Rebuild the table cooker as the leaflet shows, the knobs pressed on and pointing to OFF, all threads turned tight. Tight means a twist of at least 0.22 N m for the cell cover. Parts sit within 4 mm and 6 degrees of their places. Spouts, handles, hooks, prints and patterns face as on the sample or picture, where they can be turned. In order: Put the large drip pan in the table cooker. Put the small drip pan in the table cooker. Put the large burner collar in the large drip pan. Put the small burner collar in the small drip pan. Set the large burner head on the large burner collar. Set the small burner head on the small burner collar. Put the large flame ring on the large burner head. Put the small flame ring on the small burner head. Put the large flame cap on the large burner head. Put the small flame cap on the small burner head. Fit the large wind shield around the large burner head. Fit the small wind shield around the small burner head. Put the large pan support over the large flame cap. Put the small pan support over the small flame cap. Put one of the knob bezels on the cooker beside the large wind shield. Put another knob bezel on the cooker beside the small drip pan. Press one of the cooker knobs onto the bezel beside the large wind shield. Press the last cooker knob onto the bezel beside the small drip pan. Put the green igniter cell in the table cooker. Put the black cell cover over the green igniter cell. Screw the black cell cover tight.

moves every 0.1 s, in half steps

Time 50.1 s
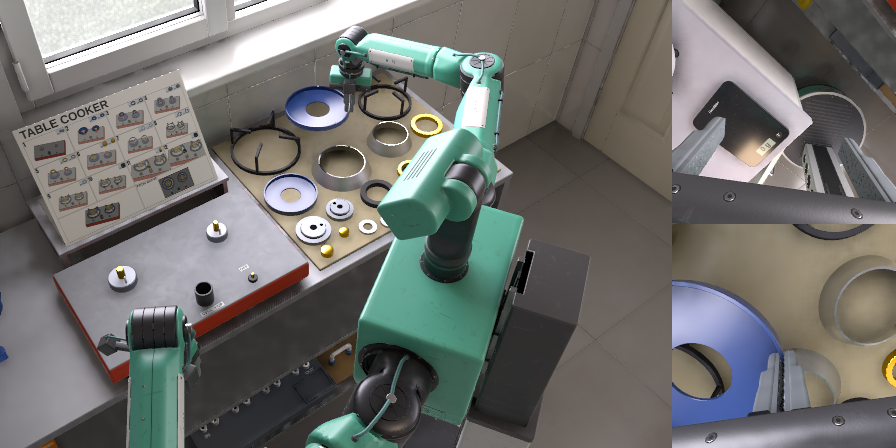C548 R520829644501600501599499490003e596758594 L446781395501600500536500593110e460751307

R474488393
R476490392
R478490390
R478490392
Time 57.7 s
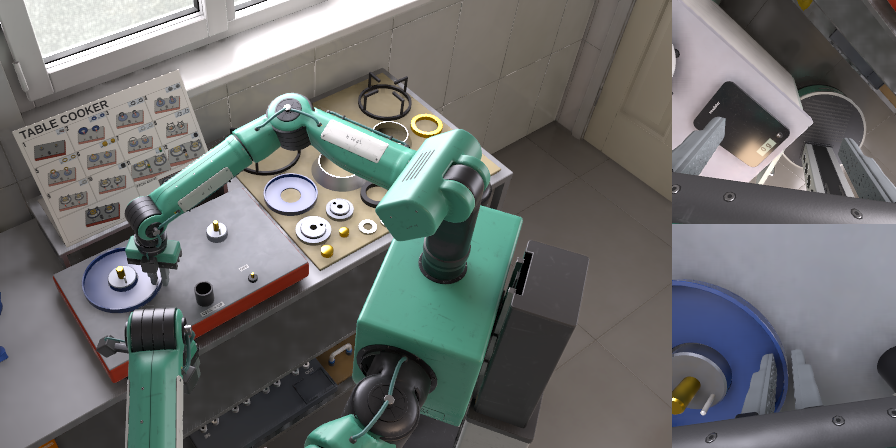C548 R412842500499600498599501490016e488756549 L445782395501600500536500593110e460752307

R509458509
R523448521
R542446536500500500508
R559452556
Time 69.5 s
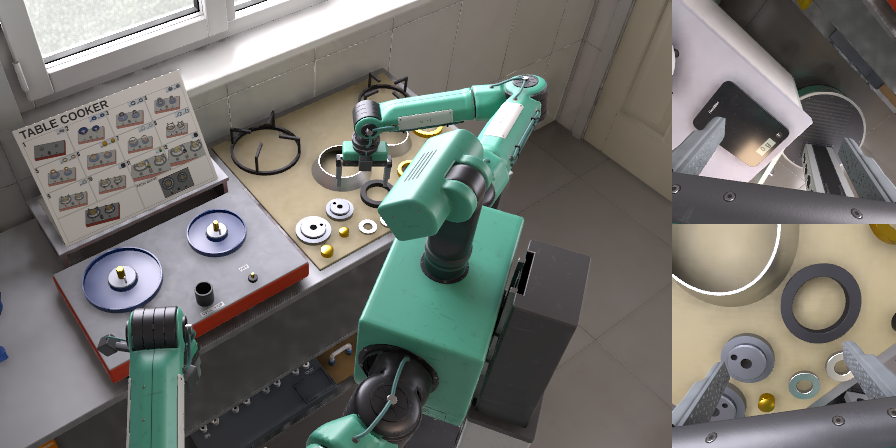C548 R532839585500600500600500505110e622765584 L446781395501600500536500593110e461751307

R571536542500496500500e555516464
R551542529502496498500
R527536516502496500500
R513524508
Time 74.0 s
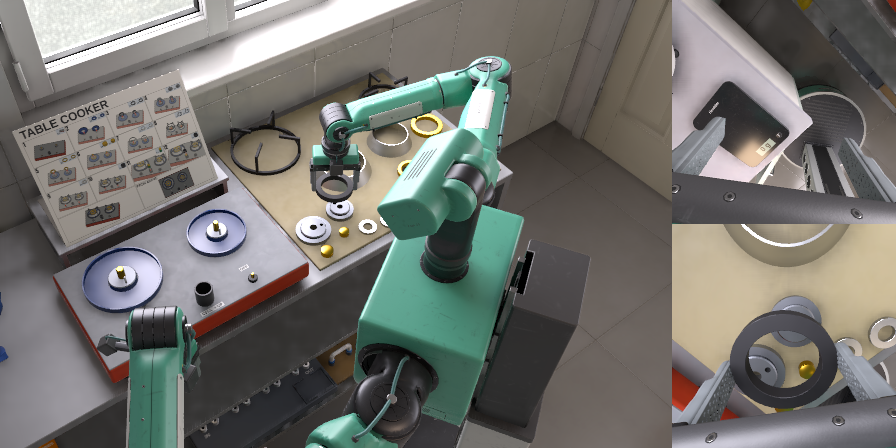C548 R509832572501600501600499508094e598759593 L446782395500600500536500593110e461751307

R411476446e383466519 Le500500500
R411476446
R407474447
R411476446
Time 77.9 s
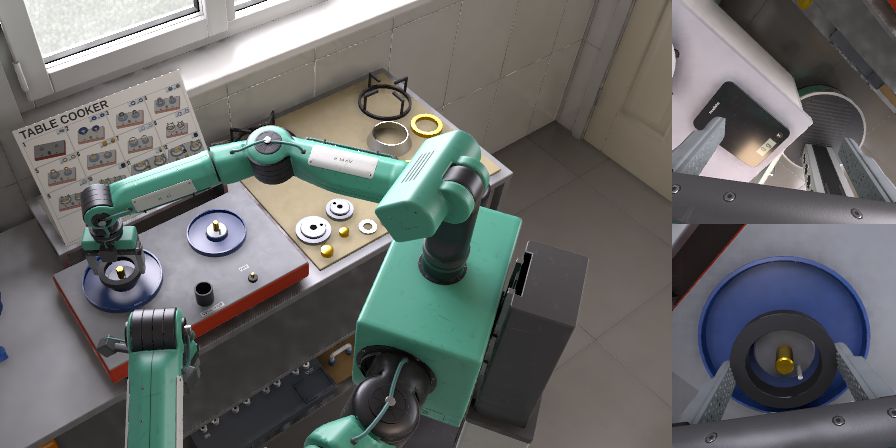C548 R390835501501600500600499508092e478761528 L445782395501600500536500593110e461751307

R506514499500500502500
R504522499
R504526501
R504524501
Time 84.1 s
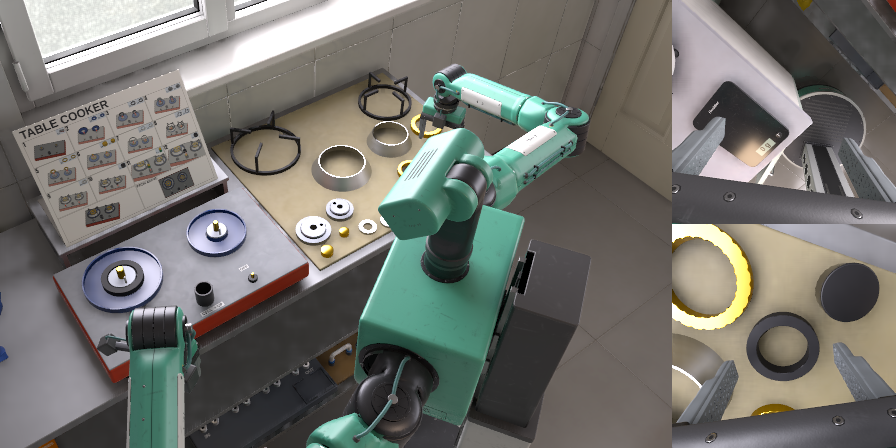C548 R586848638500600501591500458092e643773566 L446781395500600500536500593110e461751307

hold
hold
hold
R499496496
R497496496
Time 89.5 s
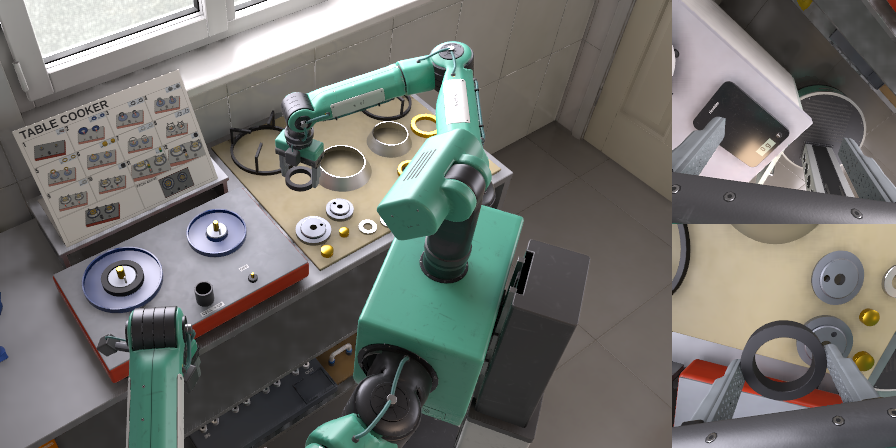C548 R487826571501600500590499457076e578753596 L446782395500600500536500593110e461751307

R413484440e390476496
R413484440e393474489
R413484440
R413486440
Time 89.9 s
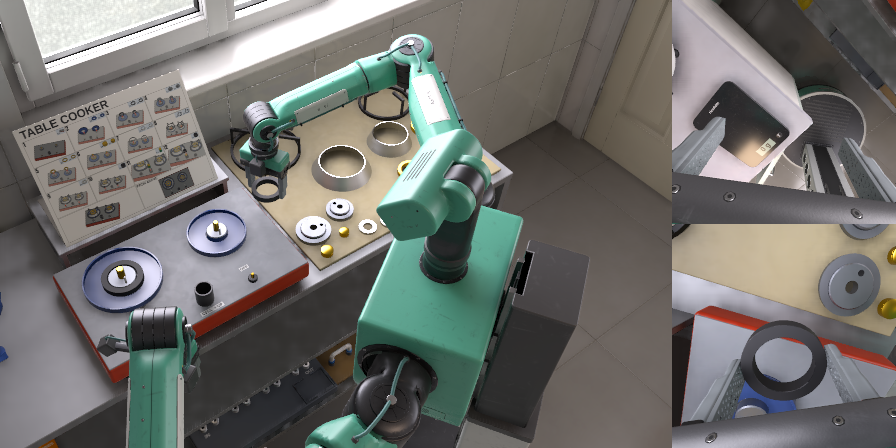C548 R467824558501600500590499457076e554748594 L446782395500600500536500593110e461751307

R413488440
R413490440
R415494444
R426506448
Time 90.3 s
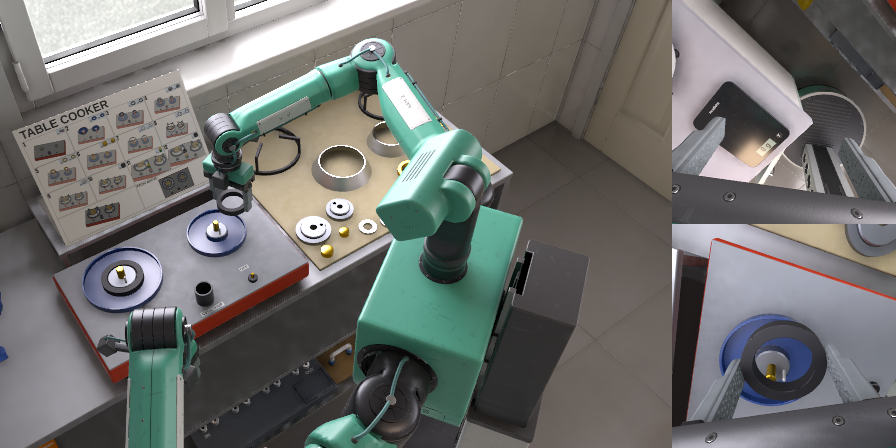C548 R448823545501600499590498457076e532746587 L445782395500600500536500593110e461751307

R437520457e426504462
R458536472
R478548485
R493544495500500502500
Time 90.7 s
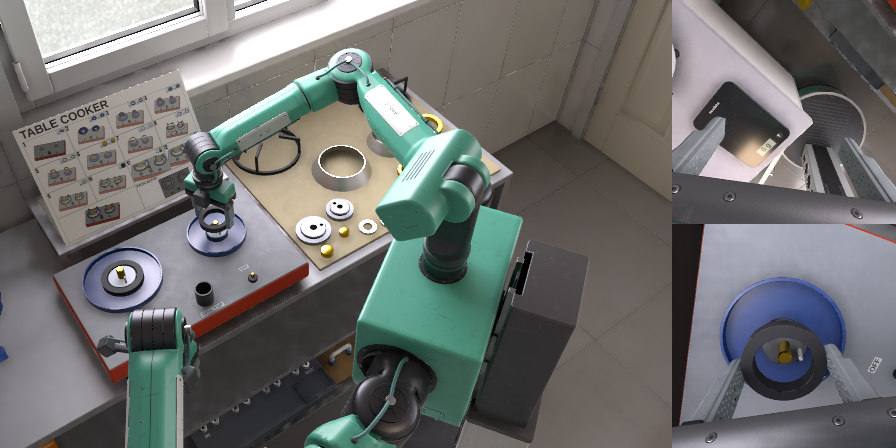C548 R439832539501600499590499457076e520749580 L445782395501600500536500593110e461751307

R500528498
R502512500
hold
hold
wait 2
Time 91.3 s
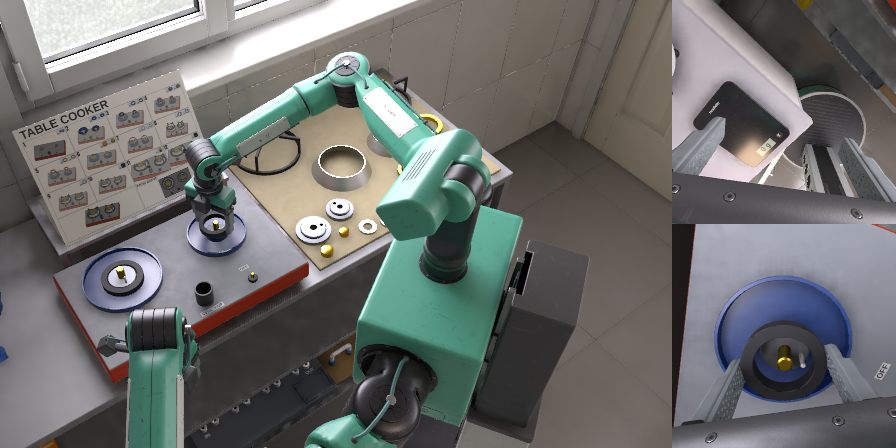C548 R439835539501600500590499457076e519751580 L446782395501600500536500593110e461751307

hold
R504498501
hold
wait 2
R502506500
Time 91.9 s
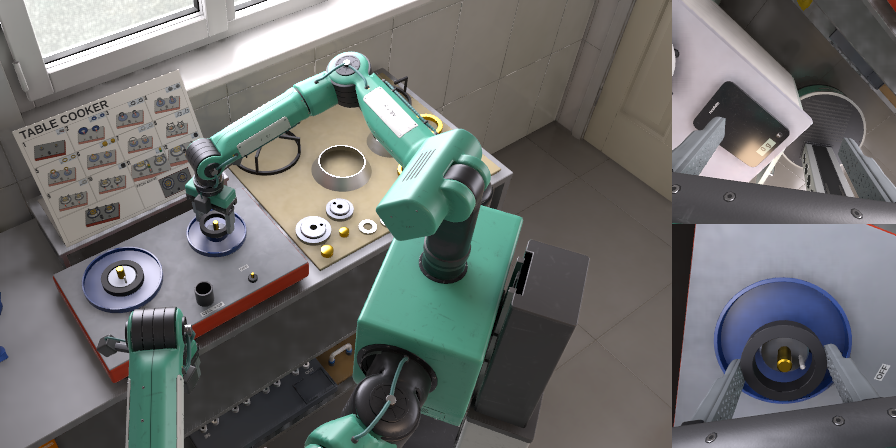C548 R439835539501600500590499457076e520751580 L446782395501600500536500593110e461751307

R504514499
R504522499
R502526500
R500522500
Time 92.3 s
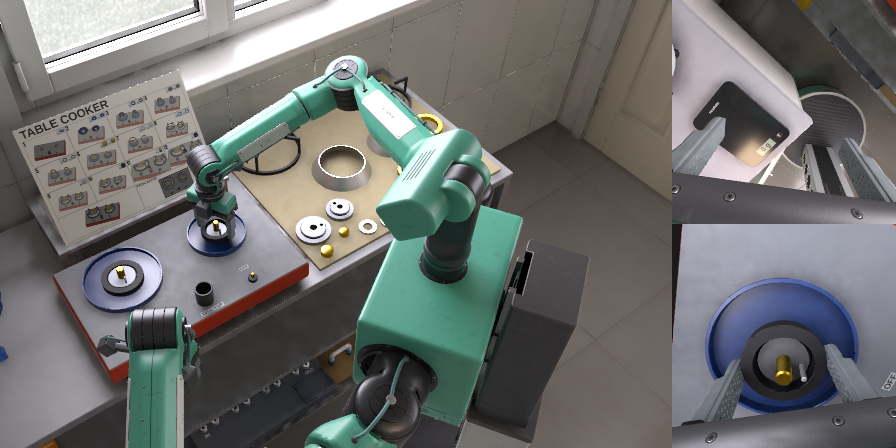C548 R439840539501600499590499457076e519753580 L446782395501600500536500593110e461751307

R502516502500500500513
R502508502
hold
hold
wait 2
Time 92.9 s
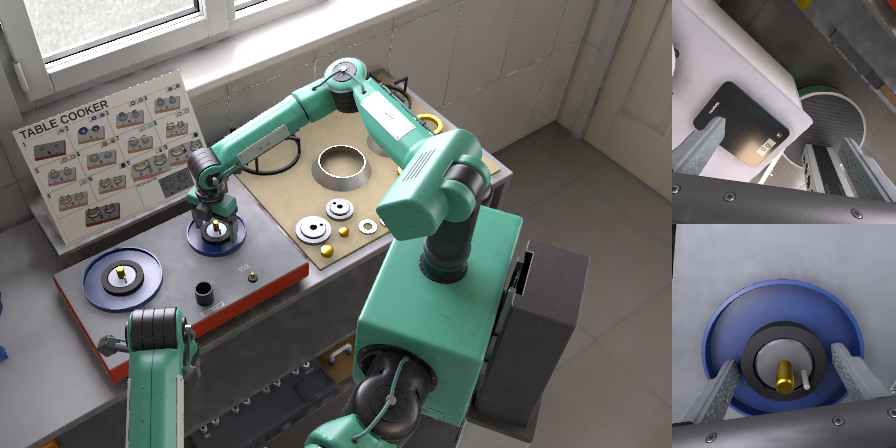C548 R439842539501600499590499457089e518755580 L446782395501600500536500593110e461751307

R502482500
R504460499
R508438501
R515426504500500500519
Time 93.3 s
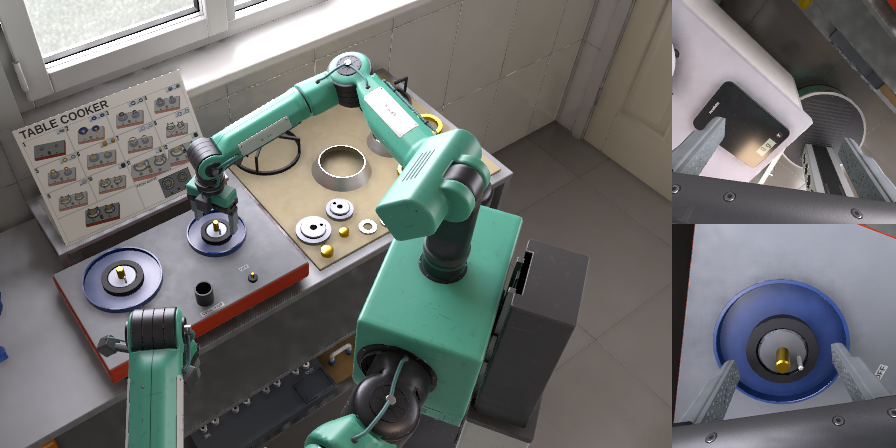C548 R440832539501600500590499457089e520751581 L445782395501600500536500593110e461751307

R529434508e530466514
R548456513
R572478520
R591492525
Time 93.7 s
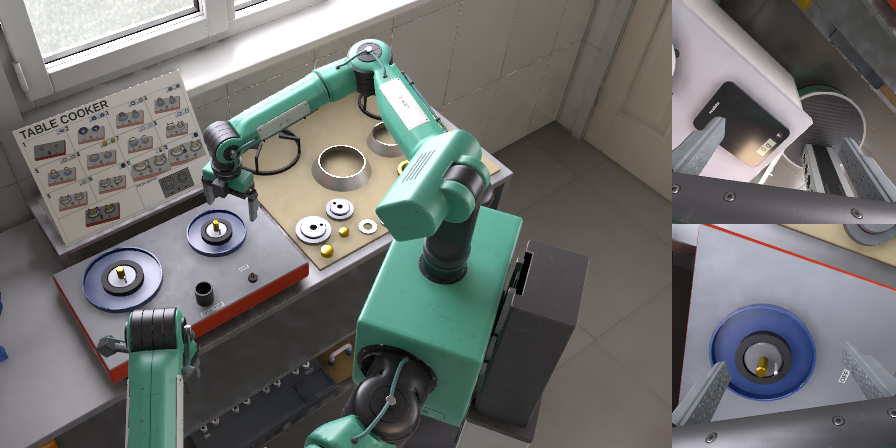C548 R452824543501600500590499457108e531746586 L445782395501600500536500593110e461751307

R597502528500500500500
R599508526
R597518526e589510528
R595528527e586516522
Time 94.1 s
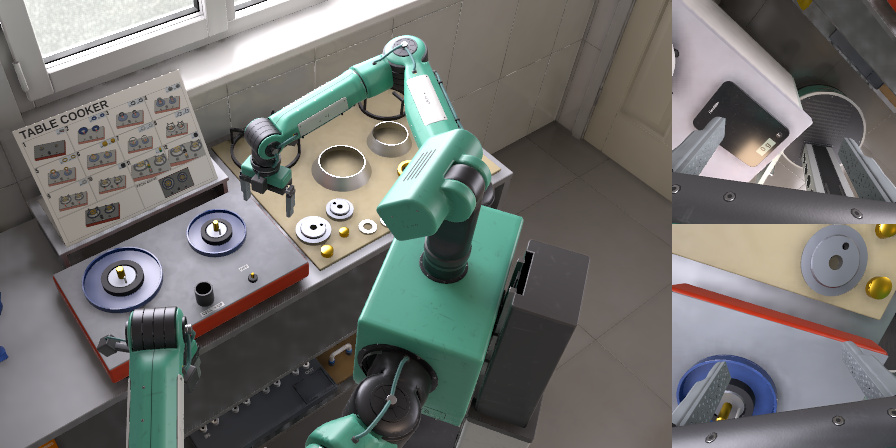C548 R474827549500600500590500457108e551748593 L446781395501600500536500593110e461751307

R593532525e583520516
R590536523e585522512
R582542522e580524509
R574550520
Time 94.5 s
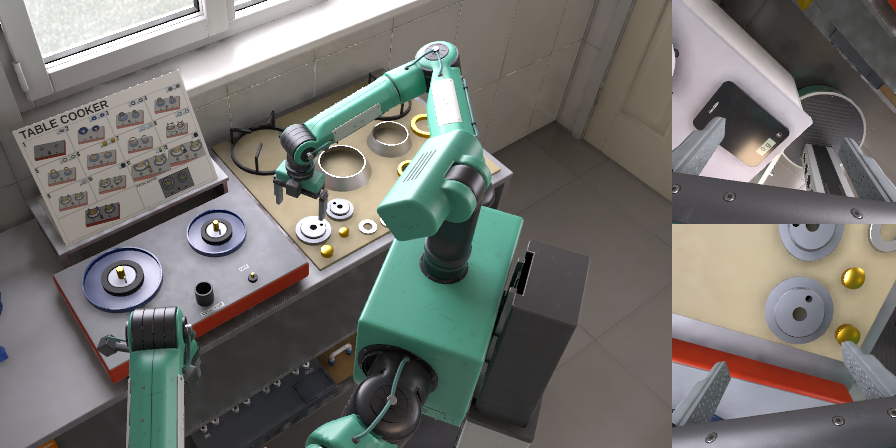C548 R492835555500600500590500457108e571753596 L446781395500600500536500593110e461751307

R553556515
R529558508502500500500
R515544504
R508526503
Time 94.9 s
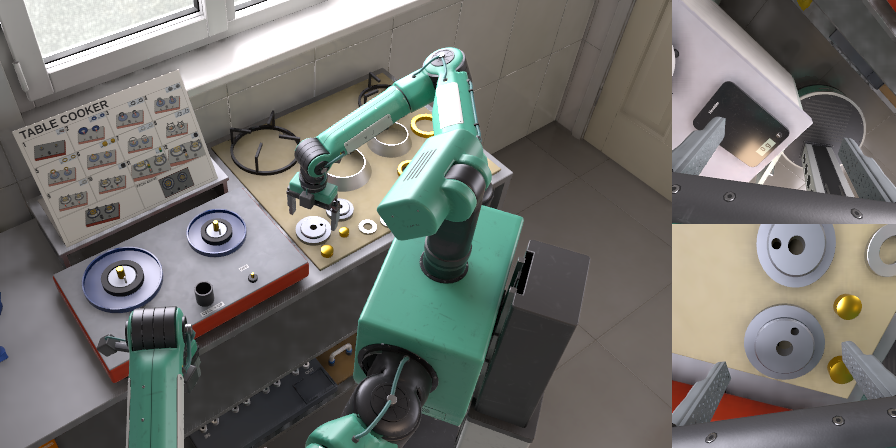C548 R499847556501600500590500457108e576757596 L445782395501600500536500593110e461751307

R502510502
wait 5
R502498498
hold
R500498498
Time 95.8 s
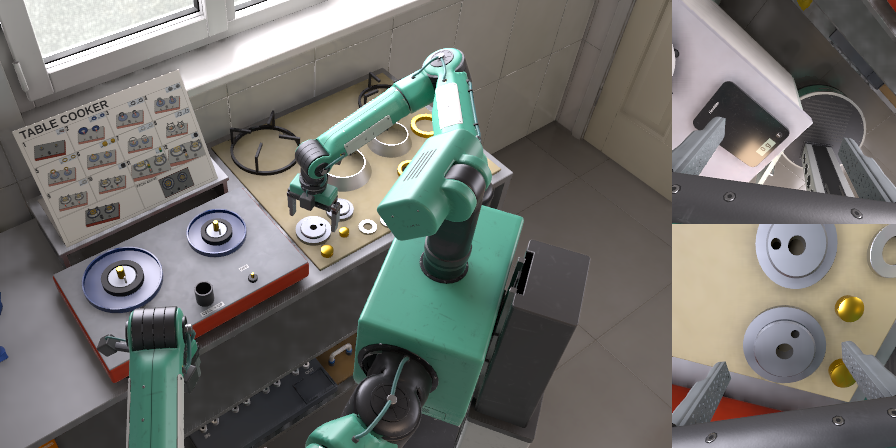C548 R499847557501600501590500457108e576758596 L446782395500600500536500593110e461751307

hold
hold
R504512499
R504526497
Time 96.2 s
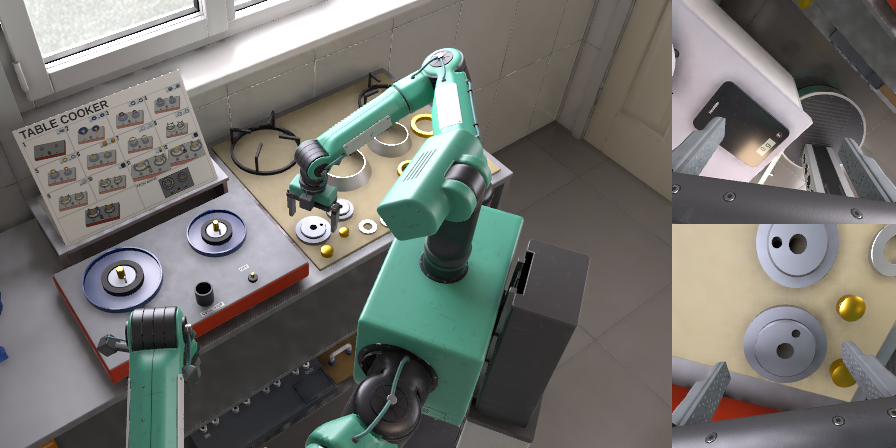C548 R499848556501600501590500457108e576758596 L446782395500600500536500593110e461751307

R504532497
R502532500
R502526500
R502518500
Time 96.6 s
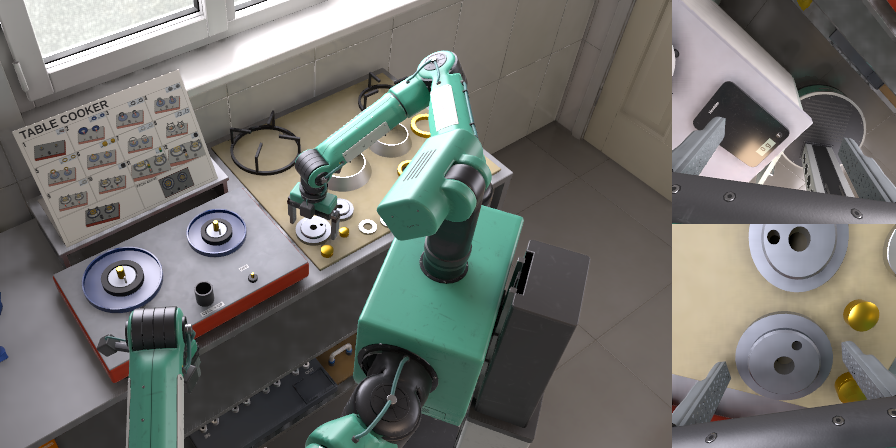C548 R499856556501600500590500457108e573760596 L446782395501600500536500593110e461751307

R502508500
hold
hold
R502498498498500502460
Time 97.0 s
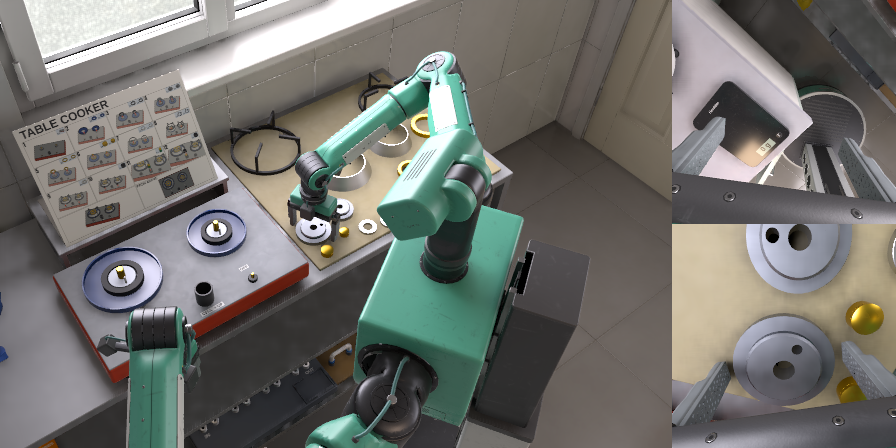C548 R499857556500600500590500457108e573760596 L446782395500600500536500593110e461751307

R502500498498500502460e494496501
R502500500500500500460
R500498500500500500490
R500498500500500500490
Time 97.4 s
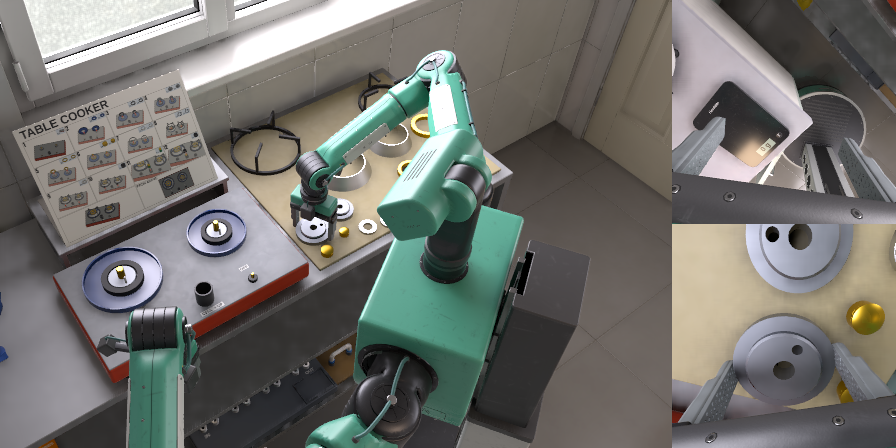C548 R499857556500600500590500457091e573760596 L446782395501600500536500593110e461751307

R502498500500500500490
hold
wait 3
R502480498
R499458496
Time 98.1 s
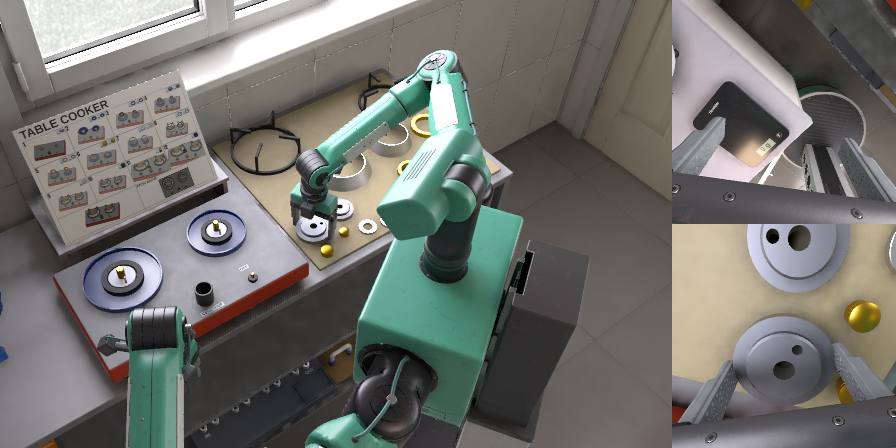C548 R499856556500600500590500457091e574759596 L446782395501600500536500593110e461751307

R493432493500504500500
R486414490500508500500
R469412480500516500500
R447424471500522500500e441468496
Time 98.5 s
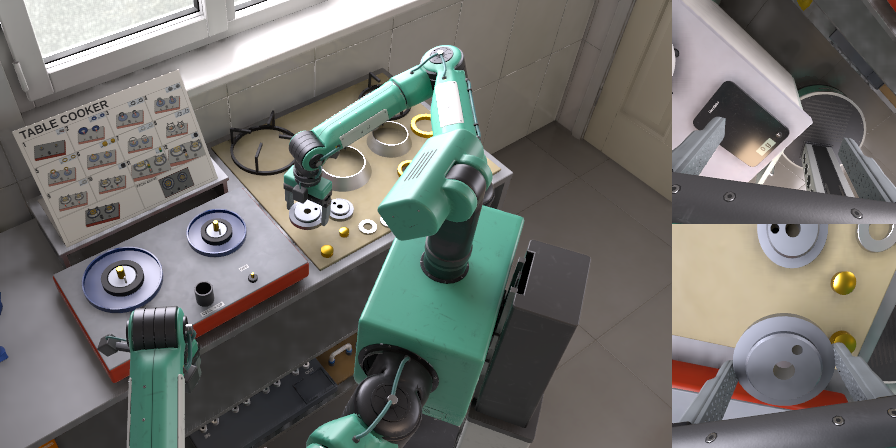C548 R493837553500600500586500449091e574756596 L446781395500600500535500593110e461751307

R428440464500526500500
R417450459500530500500
R415460456500532500500
R413462454500532500500
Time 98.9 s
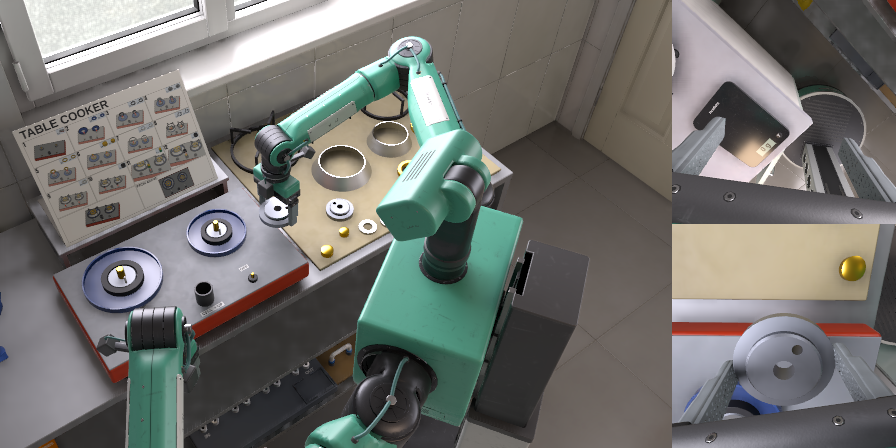C548 R477828545500600500574500433091e554749594 L445782395501600500536500593110e461751307

R413468454500530502500
R413476456500530502500
R411484454500530502500e401486460
R406490453500530502500e400484452
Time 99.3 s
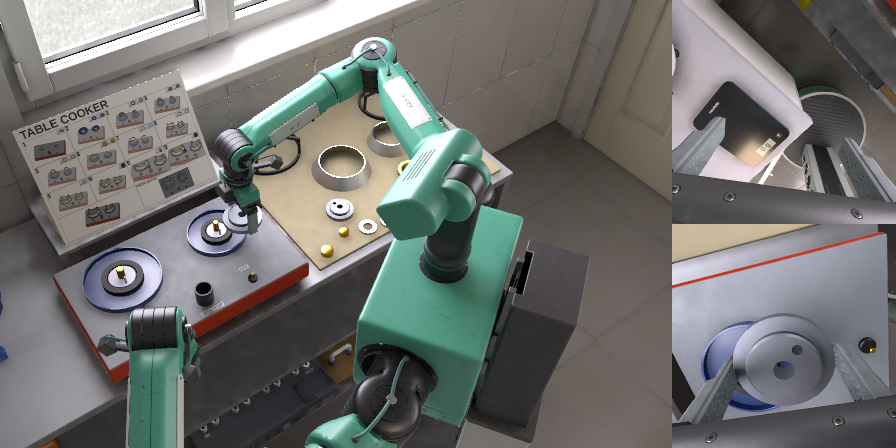C548 R454823534500600500554500416091e533746587 L446781395500600500536500593110e461751307

R408496453500530500500
R409498455500530500500
R409496455500532502500
R409496455500532502500
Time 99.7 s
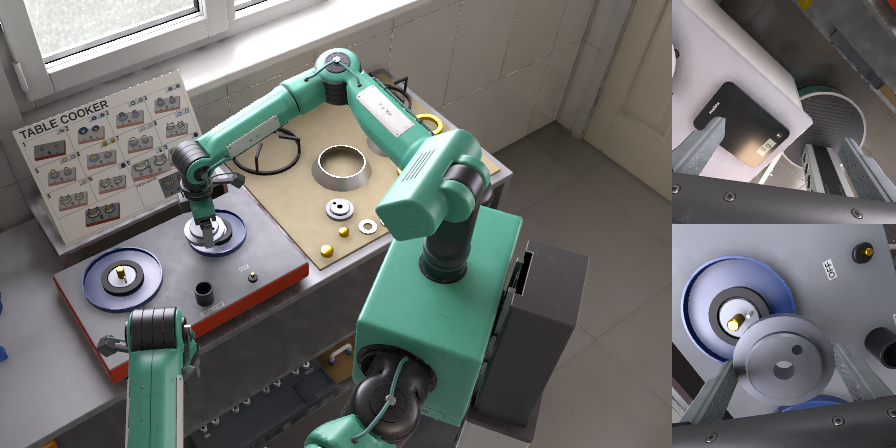C548 R433823523501600500532499405091e513745575 L445782395500600500536500593110e461751307

R409498455500530502500
R409498457502530502500
R407496457502530502500
R409498455500530502500
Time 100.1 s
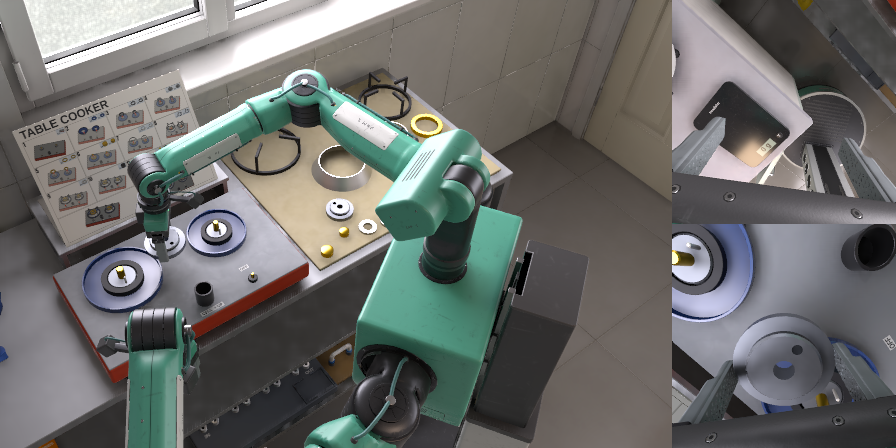C548 R412823512501600500509500400091e496747558 L445782395500600500536500593110e461751307

R409498455500530502500
R411500458500530502500
R422510465501530504500
R439520472501528504500
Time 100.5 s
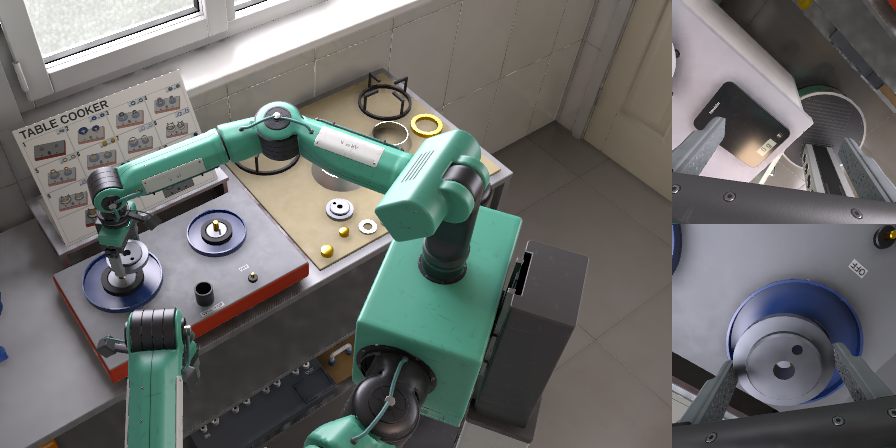C548 R394826503500600500486500401091e482753537 L445782395501600500536500593110e461751307

R463520485500522502500
R485516496500516502500
R496508503
hold
